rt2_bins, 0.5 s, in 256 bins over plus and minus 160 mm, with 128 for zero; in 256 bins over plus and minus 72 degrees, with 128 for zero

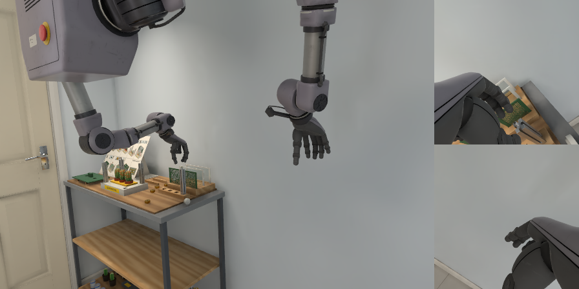R 487 -386 280, 0 0 -100, 100 0 0, 96, tips 15 -12 123, 26 105 124, 5 106 125, -16 106 122, -40 102 103. L 529 245 199, 0 0 -100, -100 1 0, 33, tips 15 -23 124, 23 -71 126, 5 -71 125, -11 -40 66, -27 -38 59. Base. Camera -321 -731 453, 75 65 -14, 65 -76 -4

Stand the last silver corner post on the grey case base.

0 128 128 128 128 128 128 0 128 128 128 128 128 128 128 128 128 128 128 128 128 128 128 138 128 101 129 129 129 167 128 128 128 128 128 128 128 128 128 128 128 128 128 128 128 128 128 128
